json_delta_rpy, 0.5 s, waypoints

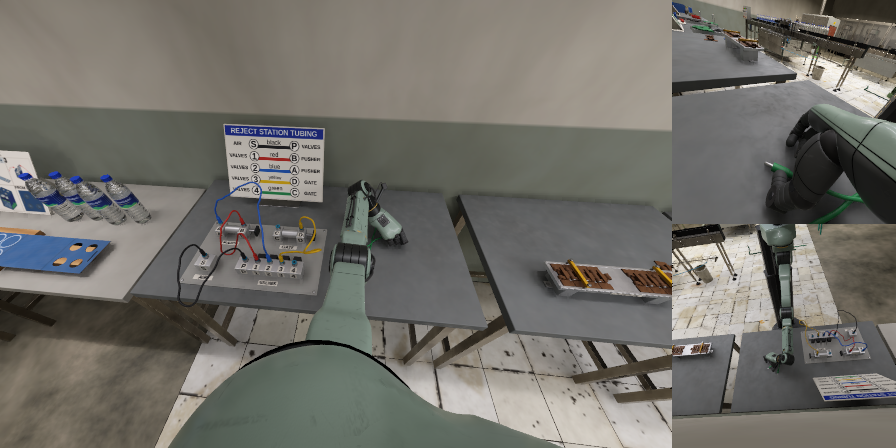R 616 -410 3, 10 -39 -91, -96 -29 2, 28, tips 22 24 129, 22 88 131, 8 52 90, -13 48 79. Base. Head -15 48. Camera 106 -21 737, 65 -17 -74, -26 -97 0

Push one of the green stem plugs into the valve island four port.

{"arm": {"position": {"x": 11.2, "y": 2.4, "z": -5.8}, "rotation": {"roll": -0.1, "pitch": -0.6, "yaw": 0.1}, "grip": 0.13, "thumb": {"thumb_x": -0.1, "thumb_y": 7.5, "thumb_z": -0.9}, "index": {"index_x": 1.1, "index_y": -10.1, "index_z": -0.6}, "middle": {"middle_x": 0.0, "middle_y": 0.0, "middle_z": 0.1}, "ring": {"ring_x": 0.0, "ring_y": -0.1, "ring_z": -0.6}}}
